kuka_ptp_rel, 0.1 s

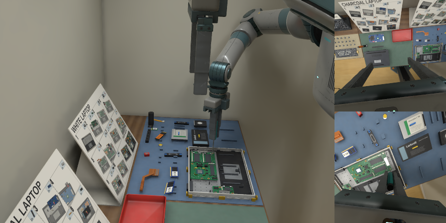R joints 57 76 -95 132 58 -69 -84, 353 -390 94, 0 0 -100, -56 -83 0, 19. L joints 117 43 -91 117 -64 96 -105, 485 193 513, 0 0 -100, 0 -100 0, 128. Torso joints 874. Base. Camera 550 908 736, -1 -92 -39, -100 -1 3

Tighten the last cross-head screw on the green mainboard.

R: PTP_REL {A1 -1.23, A2 0.03, A3 1.44, A4 -0.04, A5 0.09, A6 -0.26, A7 12.35}
R: GRIP(0.5)
